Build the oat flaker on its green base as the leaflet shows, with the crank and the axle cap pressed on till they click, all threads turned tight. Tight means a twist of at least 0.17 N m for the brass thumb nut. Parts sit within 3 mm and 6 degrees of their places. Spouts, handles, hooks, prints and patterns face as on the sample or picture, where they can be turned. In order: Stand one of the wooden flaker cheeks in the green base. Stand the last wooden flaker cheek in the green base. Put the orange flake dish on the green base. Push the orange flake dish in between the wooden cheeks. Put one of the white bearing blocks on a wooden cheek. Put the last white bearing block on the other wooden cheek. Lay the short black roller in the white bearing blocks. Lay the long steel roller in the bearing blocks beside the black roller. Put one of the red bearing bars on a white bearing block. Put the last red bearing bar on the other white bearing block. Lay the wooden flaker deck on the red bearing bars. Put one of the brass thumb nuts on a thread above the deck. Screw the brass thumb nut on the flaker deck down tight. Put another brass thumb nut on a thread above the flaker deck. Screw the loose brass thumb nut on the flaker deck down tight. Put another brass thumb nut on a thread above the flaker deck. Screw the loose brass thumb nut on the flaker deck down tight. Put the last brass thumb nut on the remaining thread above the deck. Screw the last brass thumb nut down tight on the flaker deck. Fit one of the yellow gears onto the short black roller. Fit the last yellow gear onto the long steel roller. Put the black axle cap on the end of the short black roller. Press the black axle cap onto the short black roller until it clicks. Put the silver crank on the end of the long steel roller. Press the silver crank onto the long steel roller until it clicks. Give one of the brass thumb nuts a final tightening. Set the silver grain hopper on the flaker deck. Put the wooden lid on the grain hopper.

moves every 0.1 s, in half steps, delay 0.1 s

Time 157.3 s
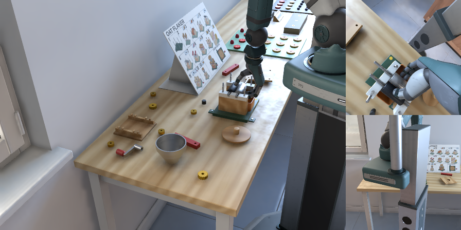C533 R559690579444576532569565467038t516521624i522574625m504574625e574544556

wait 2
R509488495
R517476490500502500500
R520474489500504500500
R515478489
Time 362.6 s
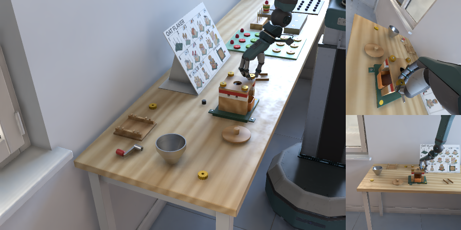C533 R569680586500600497405499470016t515530624i522561626m504560625e619543608

hold
Rt500507498i499495498m500498499
Rt500499500i500499500m500499500
Rt500498500i500502500m500502500
Rt500496500i500504500m500504500
Rt500494500i500507500m500509500
Rt500496500i500507500m501509500
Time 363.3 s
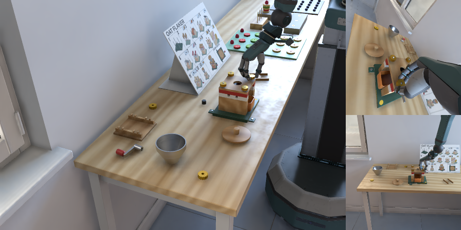C533 R569680586500600497405499470022t515527624i522565626m503563625e619544608

Rt500499500i500503500m501504500
hold
hold
hold
R507502483504490502500
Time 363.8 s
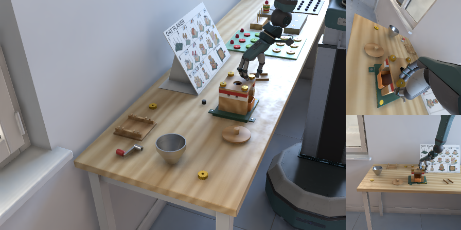C533 R569680586500600497405499470030t515524624i522569626m504569625e619544608

R516504468506482500500
R528504470504484500500
R534500486502492501500
R511498515500502500500
